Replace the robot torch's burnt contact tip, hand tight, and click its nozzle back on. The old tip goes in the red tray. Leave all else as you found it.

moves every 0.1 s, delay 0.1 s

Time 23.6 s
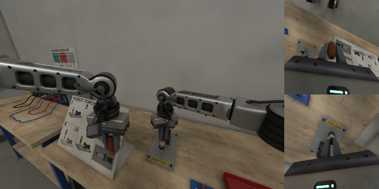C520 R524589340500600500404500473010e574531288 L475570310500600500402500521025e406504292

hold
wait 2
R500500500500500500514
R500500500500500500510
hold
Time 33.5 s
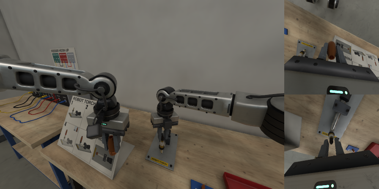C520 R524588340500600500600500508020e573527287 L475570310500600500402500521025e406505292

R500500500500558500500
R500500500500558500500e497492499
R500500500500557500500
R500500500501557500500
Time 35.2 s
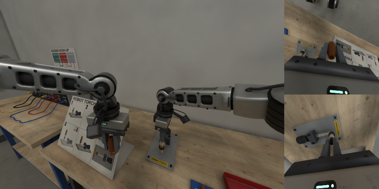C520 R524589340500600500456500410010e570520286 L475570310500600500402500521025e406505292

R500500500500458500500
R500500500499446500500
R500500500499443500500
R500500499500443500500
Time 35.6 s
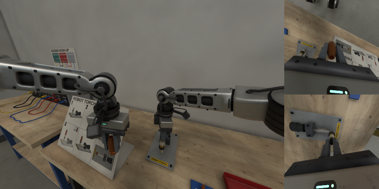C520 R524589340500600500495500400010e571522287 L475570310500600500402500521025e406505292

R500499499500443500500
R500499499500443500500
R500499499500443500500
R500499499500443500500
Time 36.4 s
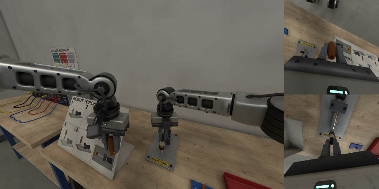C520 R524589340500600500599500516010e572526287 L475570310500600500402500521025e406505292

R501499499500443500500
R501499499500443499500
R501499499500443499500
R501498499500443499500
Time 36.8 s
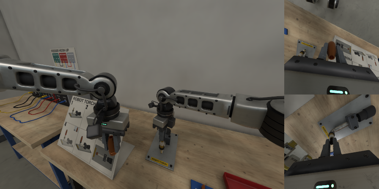C520 R524589340500600500555500584010e573529288 L475571310500600500402500521025e406505292

R501498499500443500500
R501498499500443500500
R501498499500443499500
R501498500500443499500
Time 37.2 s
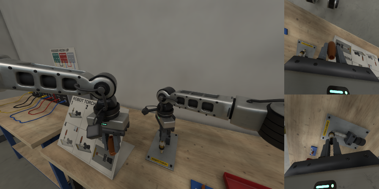C520 R523588340499600500474500597010e574530288 L475571310500600500402500521025e406505292

R501498500500443499500
R501498500500443500500
R501498500500443500500
R501498500500443499500
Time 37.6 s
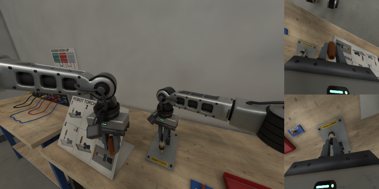C520 R524588340500600500411500546010e574532288 L475570310500600500402500521025e406505292

R501498500500445499500
R501498500500463500500
hold
hold
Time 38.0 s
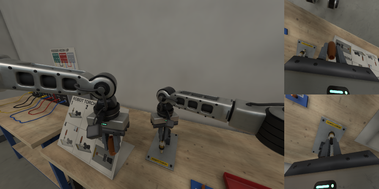C520 R524588340500600500403500475010e574533288 L475570310500600500402500521025e406505292

hold
R500500500500500500500
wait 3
R500500500500500500514
R500500500500500500510
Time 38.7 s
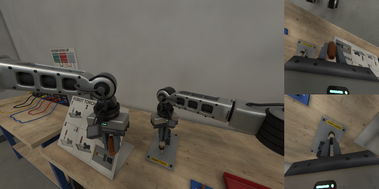C520 R524588340500600500404500473013e574533288 L475571310500600500402500521025e406505292

hold
hold
R500500499500507500500
R500499500500528500500
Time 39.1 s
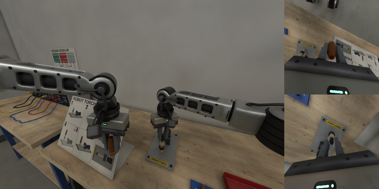C520 R524588340500600500403500474020e574533288 L475571310500600500402500521025e406505292

R501498500500547500500
R500499500500556500500
R500500500500557500500
R500500500500557500500
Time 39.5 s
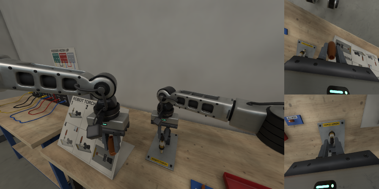C520 R524588340500600500408500540020e574533288 L475571310500600500402500521025e406505292

R500500500500557500500
R500500500500557500500
R500500500500557500500
R500500500500557500500
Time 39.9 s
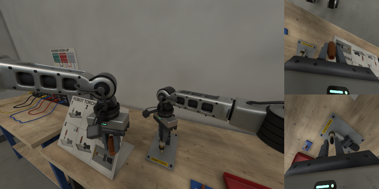C520 R524588340500600500468500595020e574532288 L475571310500600500402500521025e406505292

R500500500500557500500
R500500500500557500500
R500500500500557500500e499493499
R500500500500557500500
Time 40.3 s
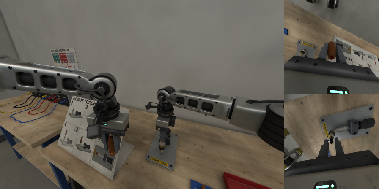C520 R524588340500600500549500587020e573531288 L475571310500600500402500521025e406505292

R500500500501557500500
R500501500500557500500
R500500500500557500500
R499500500500557500500
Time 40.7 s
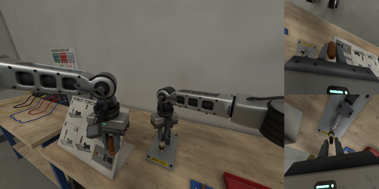C520 R524588340500600500598500522020e573528288 L475570310499600500402500521025e406504292

R500500500500557500500
R500500500500557500500
R500500500500557500500
R500500500500557500500
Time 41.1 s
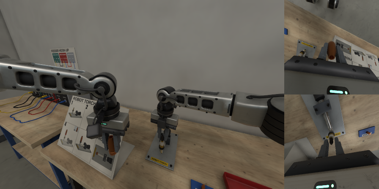C520 R524588340500600500582500442020e573527287 L475570310500600500402500521025e406505292

R500500500500557500500
R500500500500557500500
R500500500500557500500
R500500500500558500500
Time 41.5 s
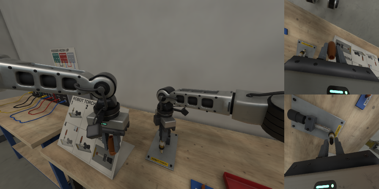C520 R524588340500600500512500401020e572525287 L475570310500600500402500521025e406505292

R500500499500551500500e497491499
R500500500500529500500
R500500500500510500500
hold
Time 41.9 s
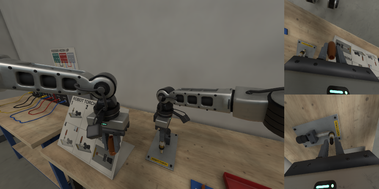C520 R524588340500600500456500410020e571522287 L475570310500600500402500521025e406505292

R500500500500500500480
R500500500500499500500
hold
hold
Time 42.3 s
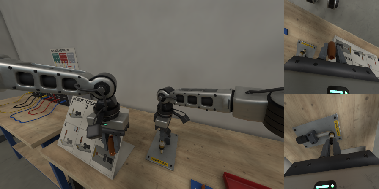C520 R524588340500600500456500410010e571523287 L475570310500600500402500521025e406505292

R500500500500493500500
R500500500500472500500
R500500500500453500500
R500499500500445500500
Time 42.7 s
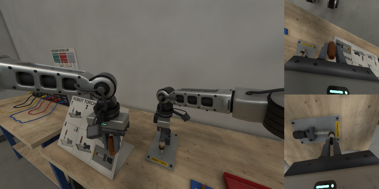C520 R524588340500600500472500404010e571523287 L475570310500600500402500521025e406505292

R500499499500443500500
R500499499500443500500
R500499499500443500500
R500499499500443500500
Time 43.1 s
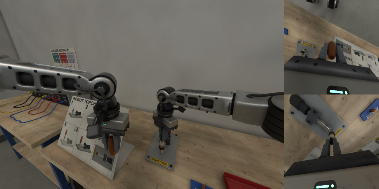C520 R524588340500600500560500420010e572526287 L475570310500600500402500521025e406505292

R500499499500443499500
R500499499500443499500
R500499499500443500500
R500499499499443500500
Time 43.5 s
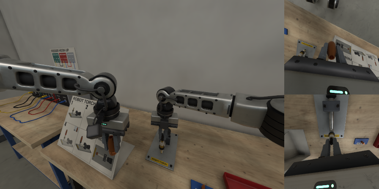C520 R524588340500600500600500490010e573528287 L475570310500600500402500521025e406505292

R501499499499443499500
R501498499500442500500
R501498499500442500500
R501498499500443499500
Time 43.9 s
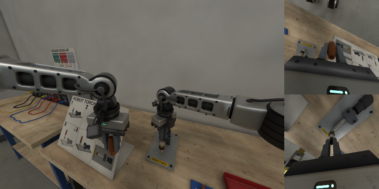C520 R524588340499600500573500568010e573530288 L475570310500600500402500521025e406505292

R501498499500443499500
R501498499500443499500
R501498499500443499500
R501499499500443500500
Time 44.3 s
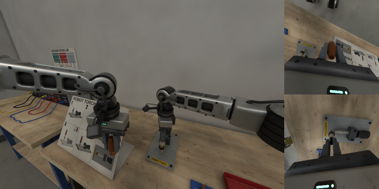C520 R524588340500600500509500600010e573531288 L475570310500600500402500521025e406505292

R500500500499443500500
R500500500500443500500
R500500500500443500500
R501500500500443500500
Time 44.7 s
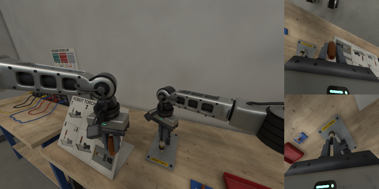C520 R524588340500600500425500566010e574532288 L475570310500600500402500521025e406505292

R500500500500443499500
R500499500500443499500
R499499500500450500500
R500500500500471500500
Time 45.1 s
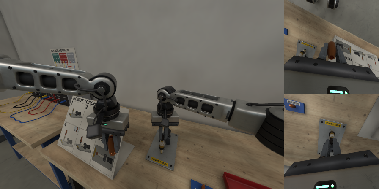C520 R524587340500600500401500489010e574533288 L475570310500600500402500521025e406505292

R500500500500490500500
R500500500
hold
R501497500
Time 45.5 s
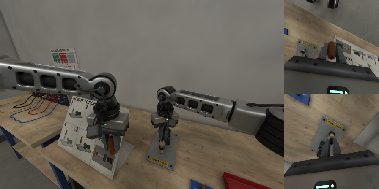C520 R524587340500600500404500473010e574534288 L475570310500600500402500521025e406505292

R502488499e501490499
R506481496500501500500
R516486490500503500500
R527495484500505500500
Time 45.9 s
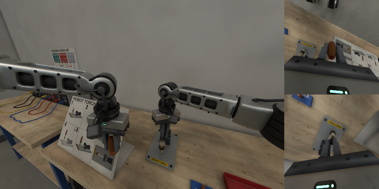C520 R526582339500600500403500474010e575531287 L475571310500600500402500521025e406505292

R537503479499506500500
R542507475499507500500
R545509473499507500500
R546509473499508500500
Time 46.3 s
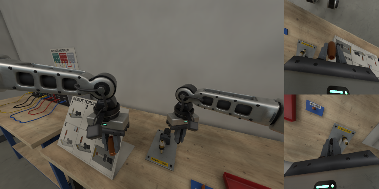C520 R542584330500600500401500483010e591531281 L475571310500600500402500521025e406505292

R546508473499508500500
R546508473500507500500
R546509474500507500500
R546509473499508500500
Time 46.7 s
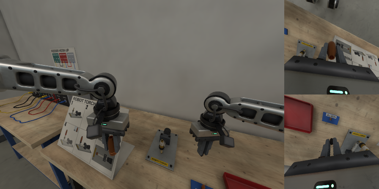C520 R561587318500600501400500494010e609533267 L475571310500600500402500521025e406505292

R546508473499508500500e528502459
R546508473500507499500
R545508474500507499500
R543509475499507500500
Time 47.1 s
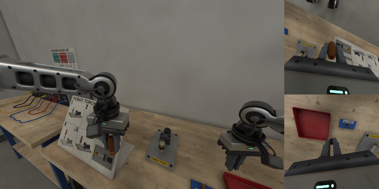C520 R581591307500600501400500505010e621534250 L475570310500600500402500521025e406504292

R536511478499507500500
R529514483500506500500
R520518489
R512521493
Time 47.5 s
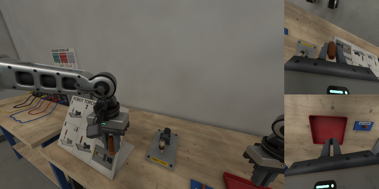C520 R595596299500600500401500515010e627538235 L475570310500600500402500521025e406504292

R506520497500501499500
R503516498
R501509500500500500500
R500503500
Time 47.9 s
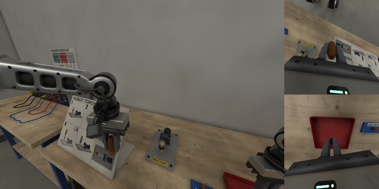C520 R598604297500600500401500515010e628540232 L475570310500600500402500521025e406504292

hold
hold
R500507500
R500515500
R500519500
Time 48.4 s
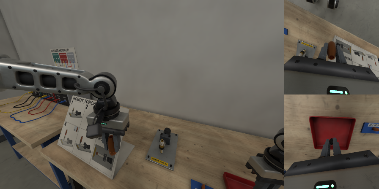C520 R598605297500600500401500515010e628541232 L475570310500600500402500521025e406504292

R500518500
R500515500e499501504
R500513500
R500507500
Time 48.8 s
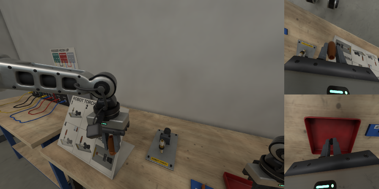C520 R598613297500600500401500515010e627542233 L475570310500600500402500521025e406504292

R500503499500500500516
hold
hold
hold
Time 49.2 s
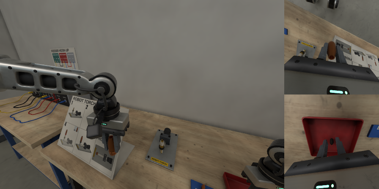C520 R598615297500600500401500515026e627543234 L475570310500600500402500521025e406505292

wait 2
R500489500
R499478501
R496472501
R493474502500499500500
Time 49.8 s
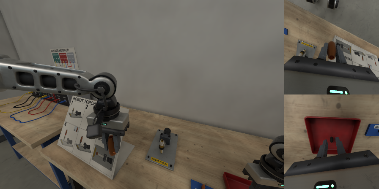C520 R598610297500600500401500515026e627541233 L475570310499600500402500521025e406505292

R483483504500495500500
R472493507500490500500
R461501509500487500500
R455505510500486500500e487499533
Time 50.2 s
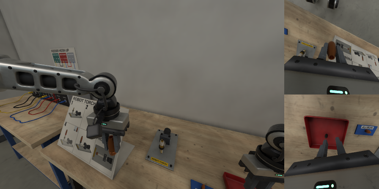C520 R591603299500600500400500508026e626540237 L475570310499600500402499521025e406505292

R452507511500485500500e485499537
R453506512500486500500
R458506510500487500500
R465504508500489500500
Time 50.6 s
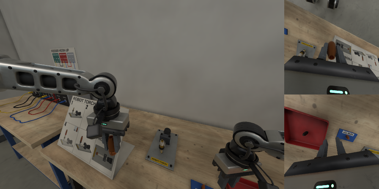C520 R571605304500600500401500487026e620540252 L475570310499600500402499521025e406505292

R474503506500492500500
R482502504500494501500
R491501502
hold
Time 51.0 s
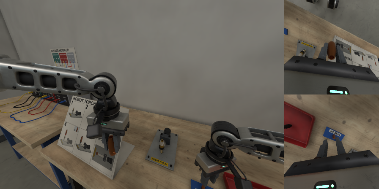C520 R559606306500600500403500474026e614541261 L475570310499600500402500521025e406504292

R500500500
hold
hold
R500500500
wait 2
R499510499500500500503
R498520499500500500494
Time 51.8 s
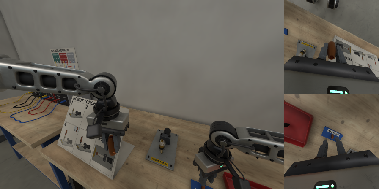C520 R558606306500600500404500473026e614541261 L475570310500600500402500521025e406505292

R498523499
R499518500
R500510500
hold
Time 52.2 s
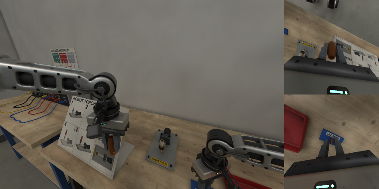C520 R558615306500600500404500473020e613545262 L475570310500600500402500521025e406504292

hold
hold
R500500500
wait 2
R500500500500500500480
hold
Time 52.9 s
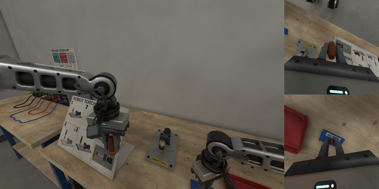C520 R558616306500600500404500473020e613545262 L475570310500600500402500521025e406505292

hold
hold
R500495500
R500487500
R500477500
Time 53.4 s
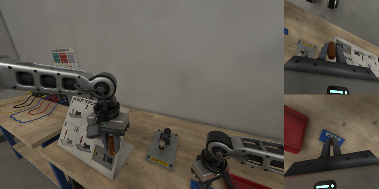C520 R558615306500600500404500473010e613545262 L475570310500600500402500521025e406505292

R500470500
R496465504e498481503 Le499500500
R490461510
R481464518
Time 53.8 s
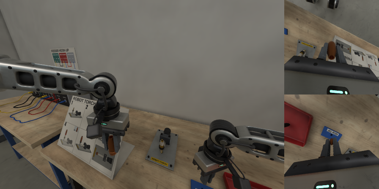C520 R558605306500600500404500473010e614540262 L475570310499600500402500521025e406505292

R473471527
R468477533
R465479535
R465480535
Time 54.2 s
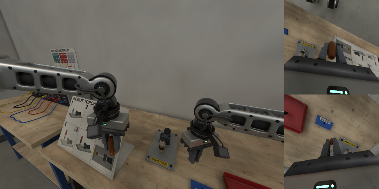C520 R547590317500600500404500473010e603534272 L475570310499600500402499521025e406505292

R465482535
R467487534
R470494531
R475499526
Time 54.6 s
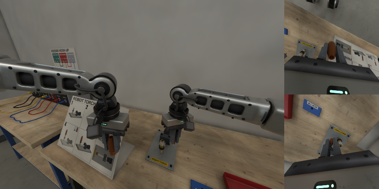C520 R534583330500600499404500473010e586531284 L475570310499600500402499521025e406505292

R482502519
R490503511
hold
R500500501
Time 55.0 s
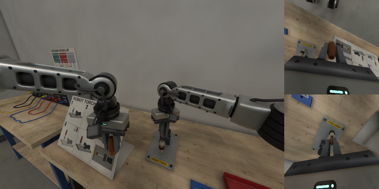C520 R524583340500600500404500473010e574531288 L475570310499600500402500521025e406505292

hold
R500500500
hold
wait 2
R500506500
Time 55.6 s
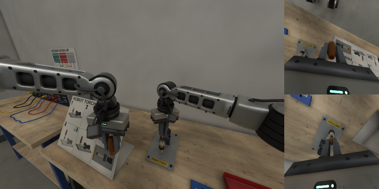C520 R524583340500600500404500473010e573531288 L475570310500600500402500521025e406505292

R500511500
R500511500
R500508500
R500507500
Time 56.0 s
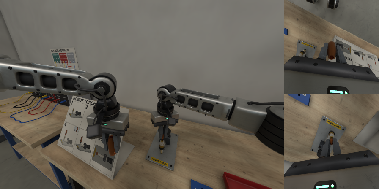C520 R524586340500600500404500473010e574533288 L475570310500600500402500521025e406505292

R500507500
hold
hold
R499501500500523500500
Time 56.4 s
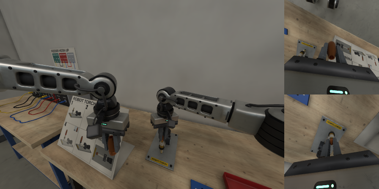C520 R524589340500600500404500473010e574534288 L475570310500600500402500521025e406505292

R499501500500546500500
R500501500500556500500
R500501500500557500500e499494500
R500501500500558500500
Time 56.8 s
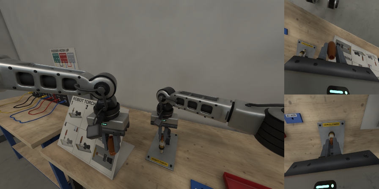C520 R524589340500600500403500525010e574534288 L475570310500600500402500521025e406505292

R500501500500558500500
R500501500500557500500
R500501500500557500500
R500501500500557500500
